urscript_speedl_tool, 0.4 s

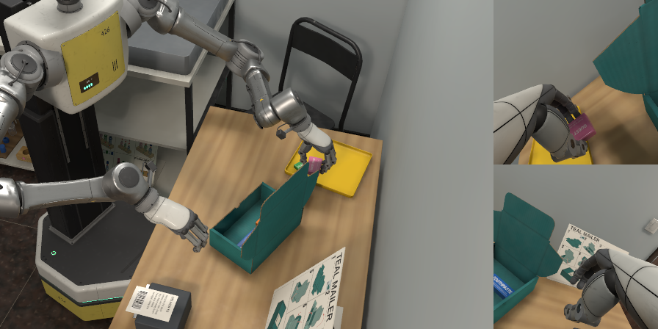R -79 1159 865, 29 96 4, 85 -24 -47, 36, tips 14 25 134, 25 77 135, 6 77 135, -11 78 131. L 271 1262 1226, 0 100 0, -96 0 29, 38, tips 14 -24 134, 25 -78 135, 6 -78 135, -12 -77 131. Base. Camera 2137, 4 72 70, 100 -5 0

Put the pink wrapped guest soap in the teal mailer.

speedl(in_tool([0.000, 0.000, 0.000, 0.00, 0.00, 0.00]), a=5) # right
rq_move(166) # right
set_thumb([0.000, 0.000, 0.000]) # right
set_index([0.000, 0.000, 0.000]) # right
set_middle([0.000, 0.000, 0.000]) # right
set_ring([0.000, 0.000, 0.000]) # right
speedl(in_tool([0.137, 0.138, -0.015, -0.01, -0.01, 0.64]), a=5) # left
rq_move(199) # left
set_thumb([0.000, 0.000, 0.000]) # left
set_index([0.000, 0.000, 0.000]) # left
set_middle([0.000, 0.000, 0.000]) # left
set_ring([0.000, 0.000, 0.000]) # left
set_base([0.000, 0.000, 0.000])
